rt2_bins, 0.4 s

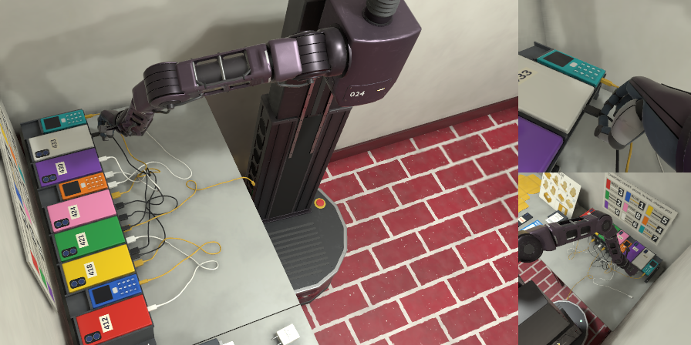R -154 -614 91, 3 -42 -91, -100 -7 0, 0, tips 14 32 90, 16 44 91, 6 37 56, -8 33 50, -17 33 46. Base. Camera 826 -642 1450, -47 27 -84, 31 94 12

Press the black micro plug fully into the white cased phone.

0 129 124 128 128 128 129 255 128 128 128 128 128 128 128 128 127 128 128 127 128 129 127 128 128 128
